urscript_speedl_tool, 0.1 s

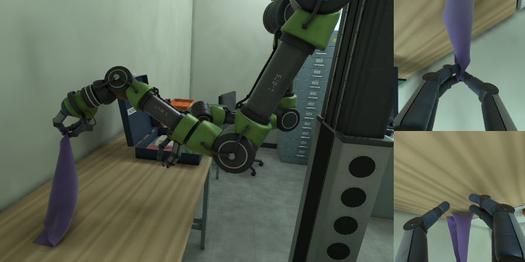R -111 411 868, -42 84 -33, 63 1 -78, 36, tips 0 -27 145, 12 26 147, -12 26 147. L -373 243 689, -57 76 32, -71 -26 -66, 0, tips 0 4 145, 12 -3 147, -12 -3 146. Base. Camera 1356, 1 31 95, 100 -5 0

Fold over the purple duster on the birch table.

speedl(in_tool([0.014, 0.063, 0.010, 0.29, -0.42, 0.39]), a=5) # right
rq_move(182) # right
set_thumb([0.000, 0.000, 0.000]) # right
set_index([0.000, 0.000, 0.000]) # right
set_middle([0.000, 0.000, 0.000]) # right
speedl(in_tool([0.026, -0.085, -0.045, 0.20, -0.07, 0.62]), a=5) # left
rq_move(255) # left
set_thumb([0.000, 0.000, 0.000]) # left
set_index([0.000, 0.000, 0.000]) # left
set_middle([0.000, 0.000, 0.000]) # left
set_base([0.000, 0.000, 0.00])
